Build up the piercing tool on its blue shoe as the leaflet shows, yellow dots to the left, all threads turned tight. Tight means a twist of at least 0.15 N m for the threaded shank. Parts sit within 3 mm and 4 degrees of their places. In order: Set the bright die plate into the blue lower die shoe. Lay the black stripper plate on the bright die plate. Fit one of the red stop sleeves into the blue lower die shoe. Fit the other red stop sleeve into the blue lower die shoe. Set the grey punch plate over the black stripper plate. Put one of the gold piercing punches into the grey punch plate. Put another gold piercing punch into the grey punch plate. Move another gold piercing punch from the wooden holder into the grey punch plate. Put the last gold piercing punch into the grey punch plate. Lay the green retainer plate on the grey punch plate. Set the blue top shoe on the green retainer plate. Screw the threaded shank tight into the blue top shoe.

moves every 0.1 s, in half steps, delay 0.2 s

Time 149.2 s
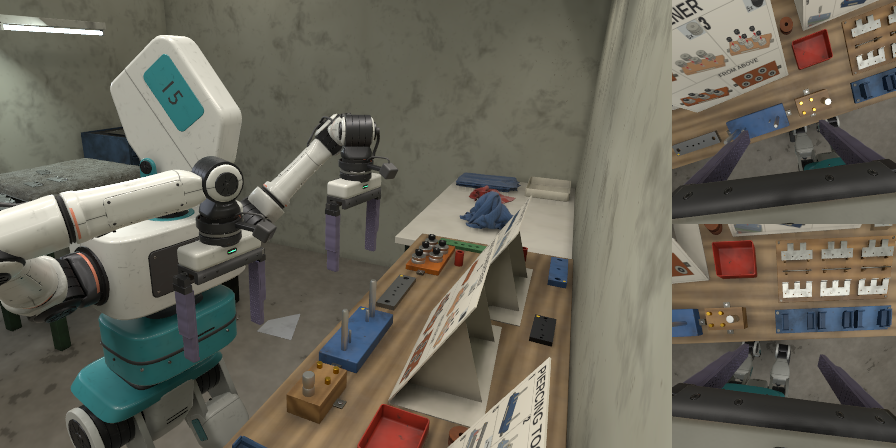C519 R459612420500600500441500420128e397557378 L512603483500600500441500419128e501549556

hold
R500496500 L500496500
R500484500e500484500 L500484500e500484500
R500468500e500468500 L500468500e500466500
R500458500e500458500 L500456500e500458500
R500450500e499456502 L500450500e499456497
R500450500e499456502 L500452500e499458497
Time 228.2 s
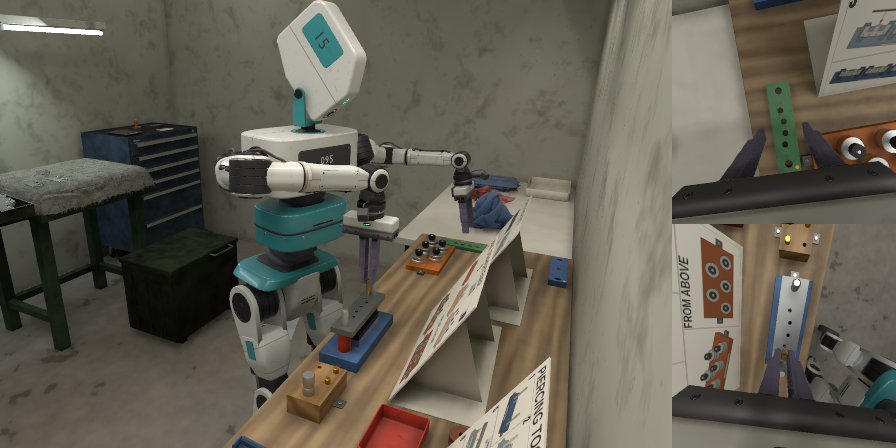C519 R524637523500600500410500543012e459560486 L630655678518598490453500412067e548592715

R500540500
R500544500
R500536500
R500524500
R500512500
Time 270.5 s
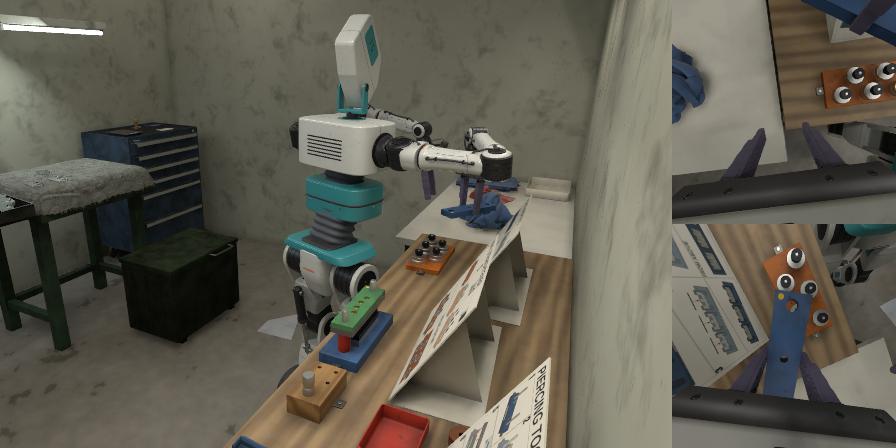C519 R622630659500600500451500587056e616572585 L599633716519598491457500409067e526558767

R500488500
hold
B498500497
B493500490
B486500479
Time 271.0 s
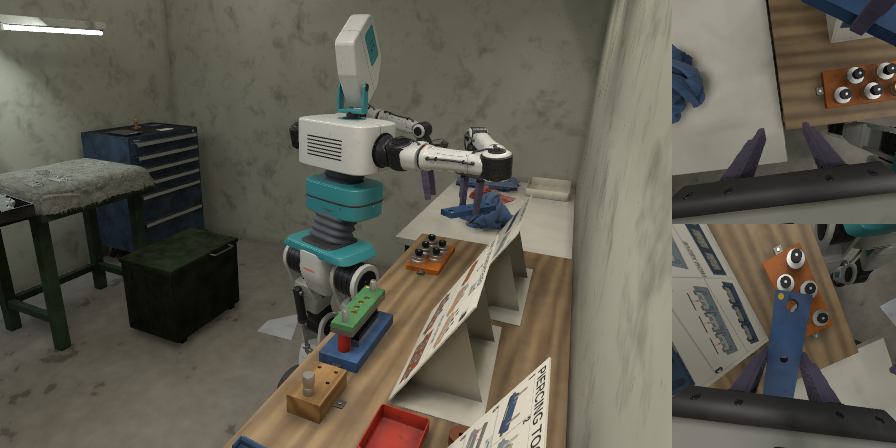C519 R622630659500600500451500587056e615572584 L599634716519598491457500410067e526558767

B478501468
R496488494 B471501457
L497498497 B465502448
R497486497500502500500 B461502441
B457502435
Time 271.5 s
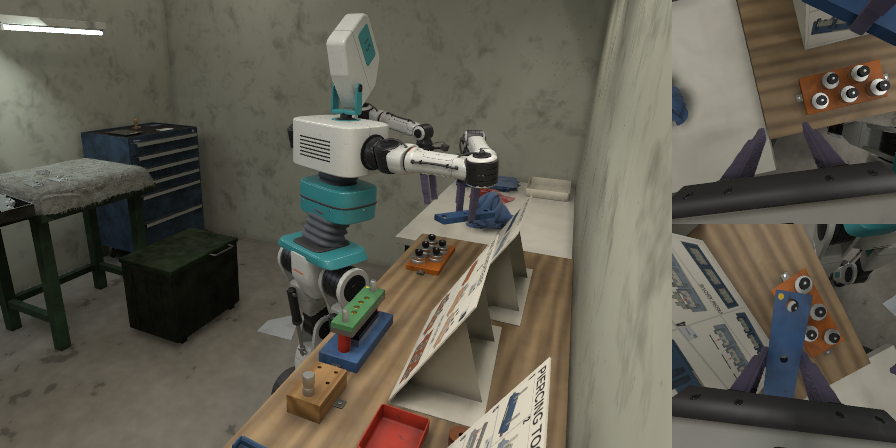C519 R610630633500600500464500593056e593572561 L595634693517598488445500416067e530558754

L498498499 B453503429
B450504426
R496488501 B449504424
B449504424
B451503425
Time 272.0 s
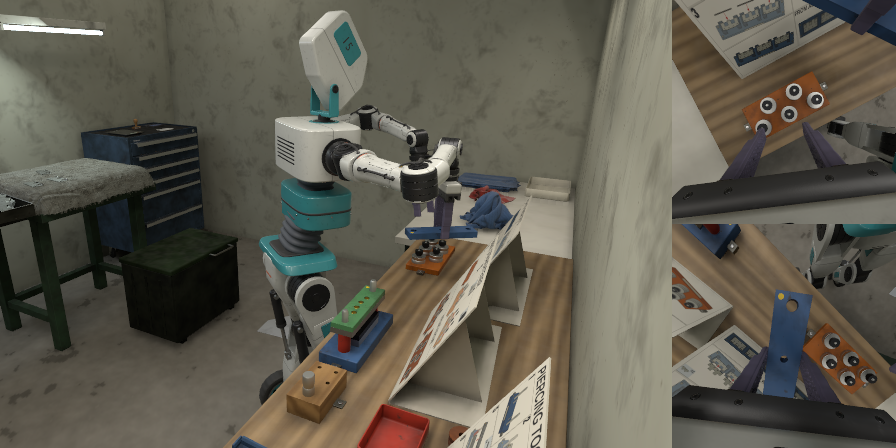C519 R576630589500600500492500600056e540572524 L578633650513598484424500435067e532558726

B453503428
B455503432
B459503439
B464502446
B470501455
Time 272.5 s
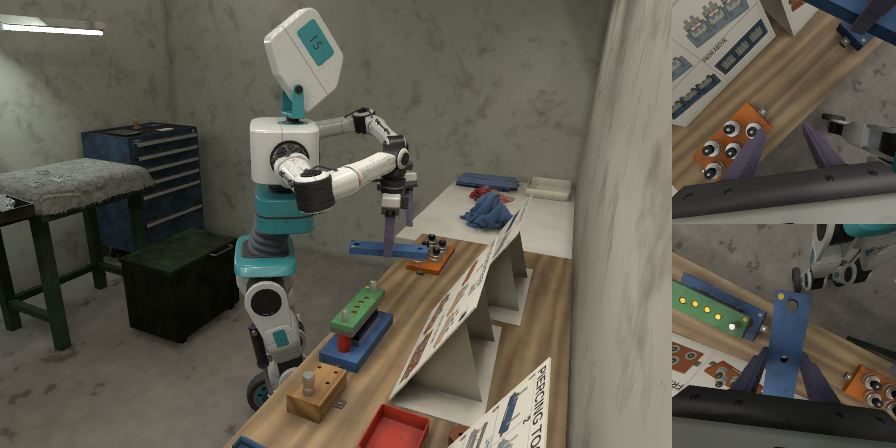C519 R532630556500600500519500598056e479572503 L550633615509598481410500457067e527558700

L501500503 B477501465
R503488503 B484500475
L502500505 B491500485
R505490504
R503490503
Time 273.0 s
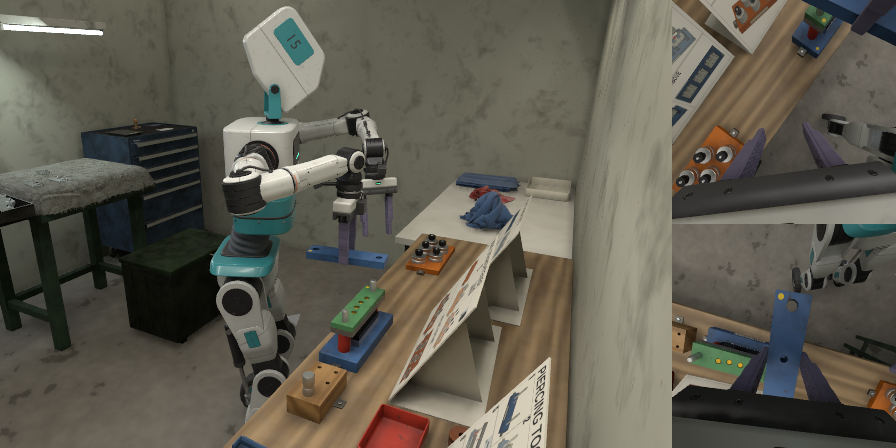C519 R509630546500600500531500595056e451572500 L535633602507598480405500469067e522558690

hold
hold
hold
R499488497500506500500
R503490492500514500500
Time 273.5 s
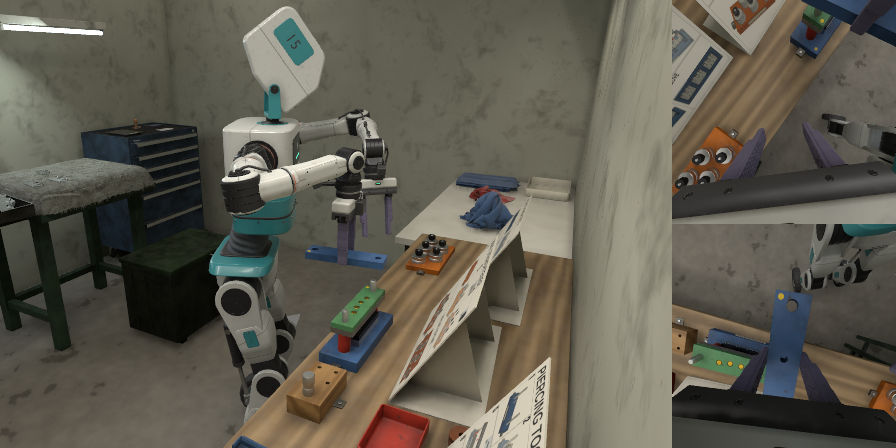C519 R510630546500600500531500595056e452572500 L535633602507598480405500469067e522558690

R504492484500524500500
R504492478499536497500
R507492469499550497500
R510494461498560499500
R510494455498566499500
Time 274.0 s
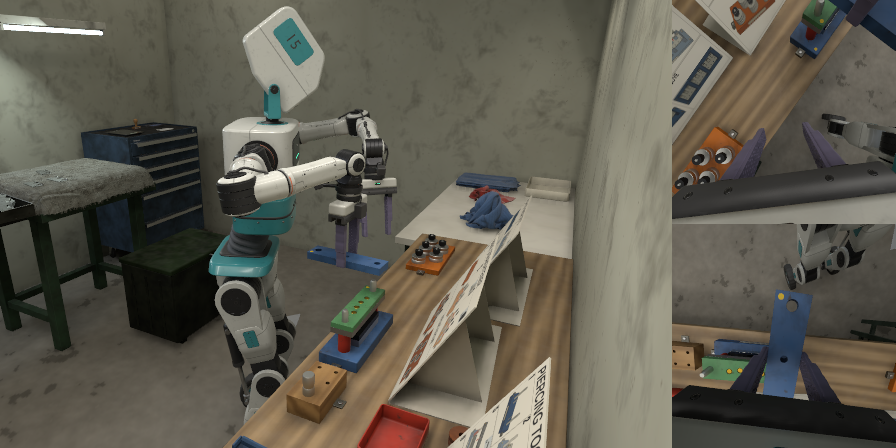C519 R512631539500600500563500578056e449573499 L535633602507598480405500469067e522558690

R511494453498570499500
R511494453498570499500
R511496453498570499500
R511496453499572497500
R510494455498572499500
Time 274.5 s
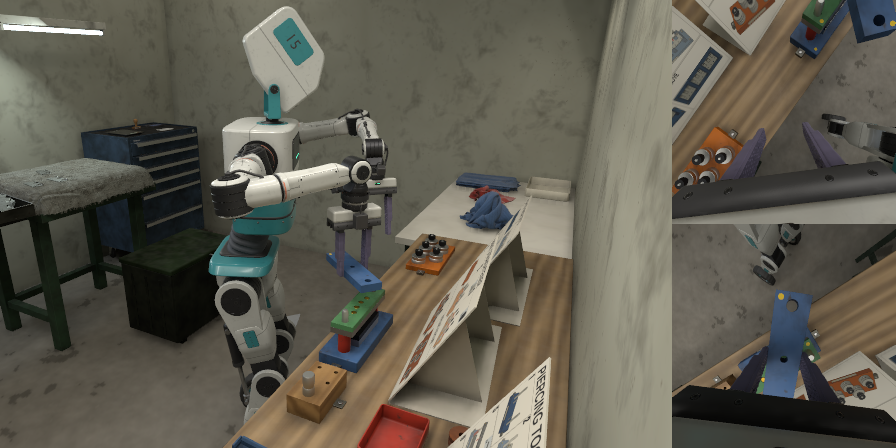C519 R515633527500600499596500526056e446574499 L535634602507598480405500469067e522558690

R510492459498566499500
R509492463498556499500
R506494470498544499500
R504494478498534499500
R502492488498522499500
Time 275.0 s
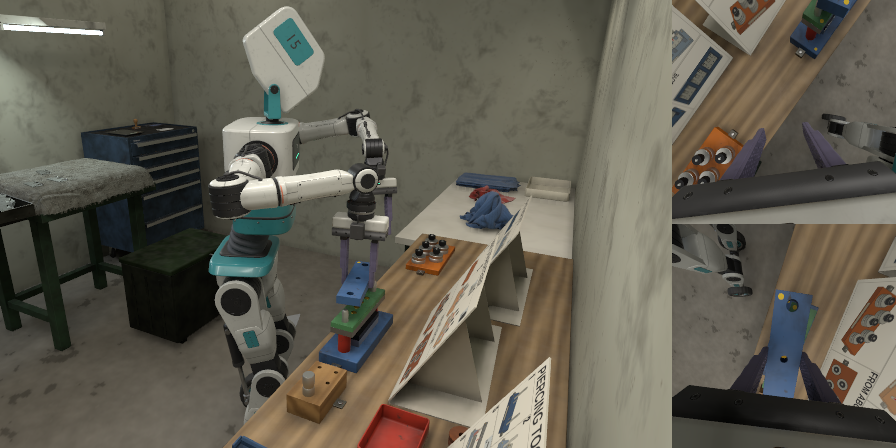C519 R518635515499600498593500464056e445574499 L535634602507598480405500469067e522558690

R502492494498510499500
hold
hold
R499486504500500500500
hold
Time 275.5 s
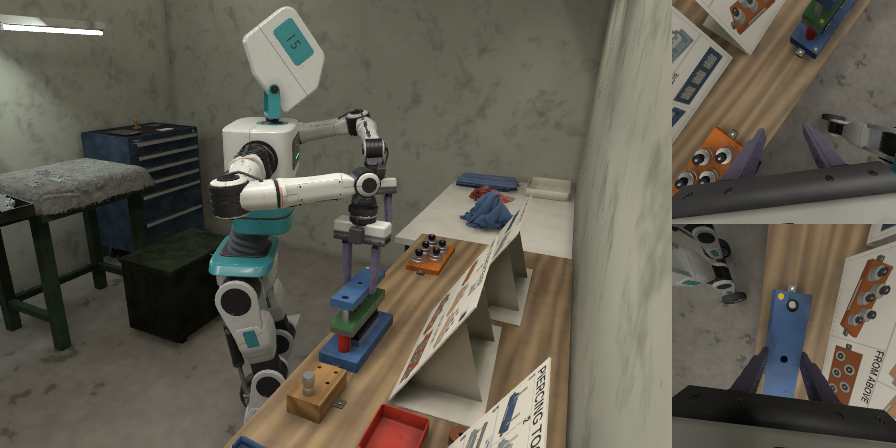C519 R518636514499600498590500457056e445574499 L535634602507598480405500469067e522558690

R499488502500502500500
R501494503
R501500504
R501506504
R499512504
R499520502
R497524501
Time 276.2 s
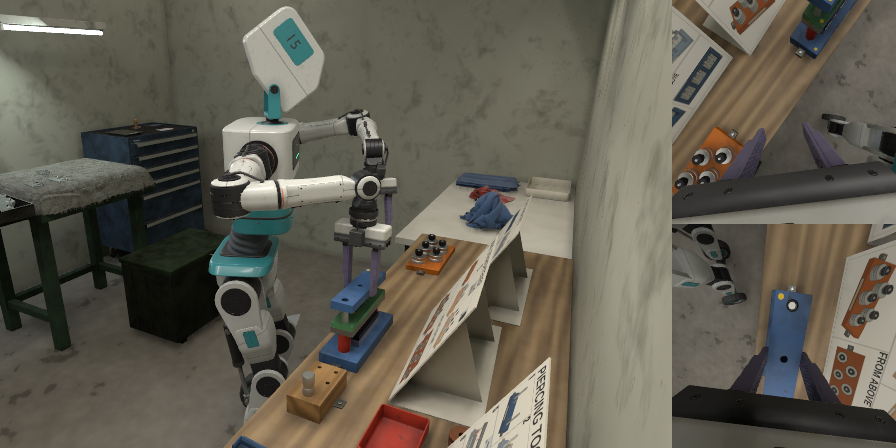C519 R519640514499600498590500456056e445575499 L535634602507598480405500469067e522558690

R497516501
R497504501
hold
hold
hold
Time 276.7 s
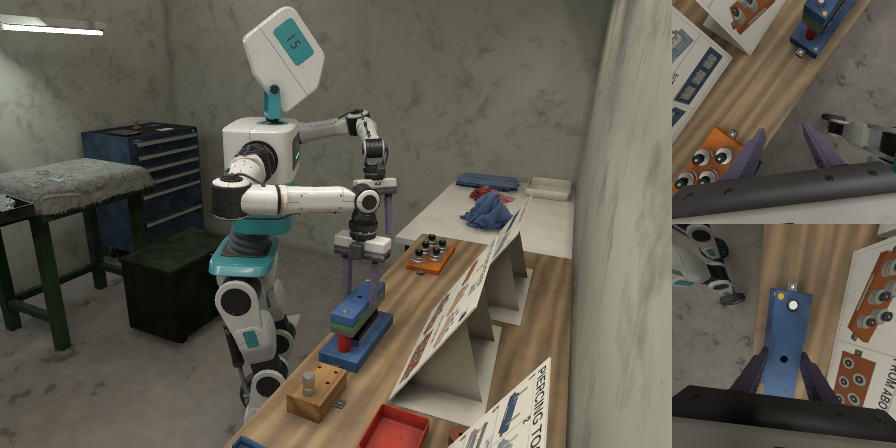C519 R519646514500600499590500456056e445575499 L535634602507598480405500469067e522558690

R499500502497500501512
hold
hold
R497500501
hold
hold
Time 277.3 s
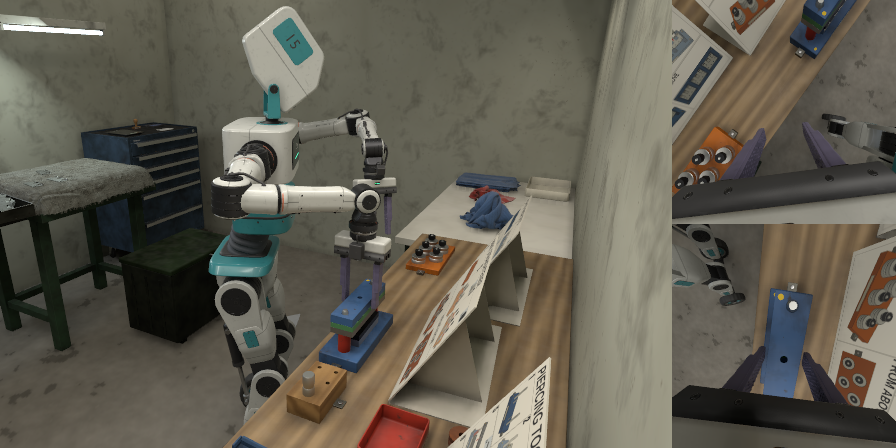C519 R519646514499600498590500456068e446575499 L535633602507598480405500469067e522558690

hold
hold
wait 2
R503500499
hold
R502500501
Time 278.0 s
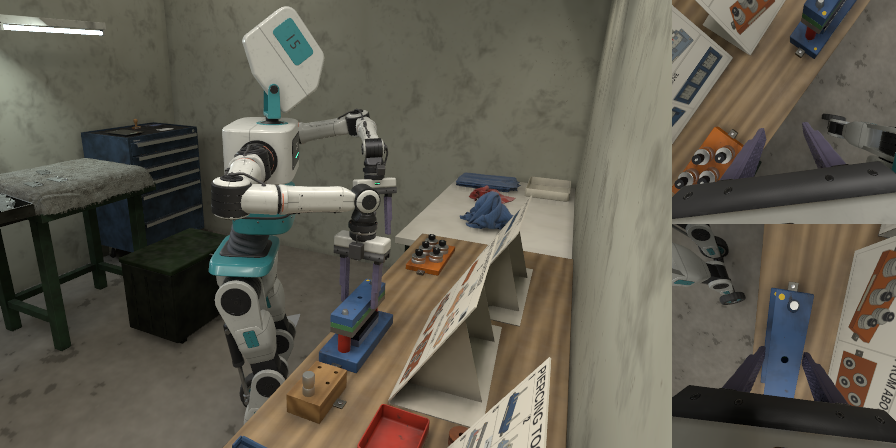C519 R519646514499600498590500456068e446575499 L535633602507598480405500469067e522558690

hold
hold
R500484500
R499466497500500500472
R497462490500492500500
R490468480502478501500
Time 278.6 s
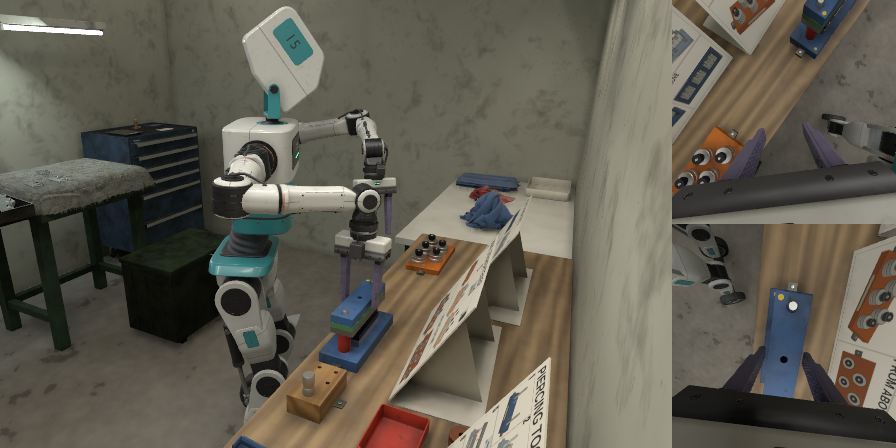C519 R519643514499600498590500456068e446575499 L535633602507598480405500469067e522558690

R482476462502460501500
R473484444500440500500
R466490428500424500500
R461494420500414500500
R459498418500410500500
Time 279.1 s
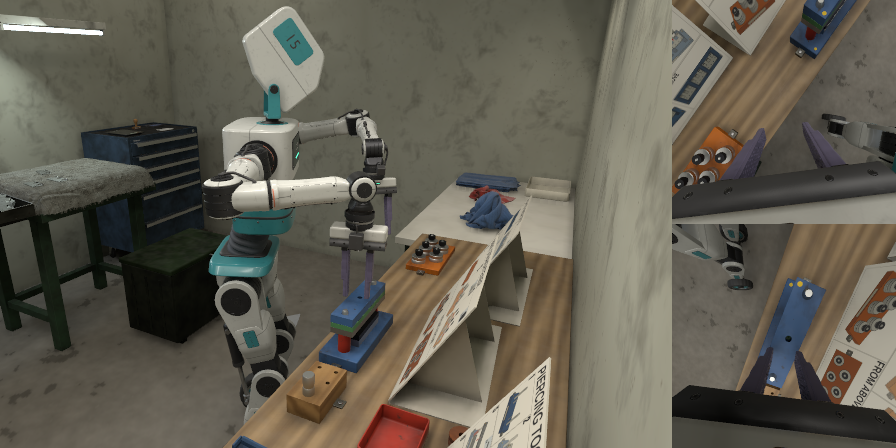C519 R513637501500600499600500501040e438575500 L535633602507598480405500469067e522558690

R460500416500410500500e472510507
R460500416500410500500e477512505
R460500416500408500500
R460502416497408501500
R460502416497410501500
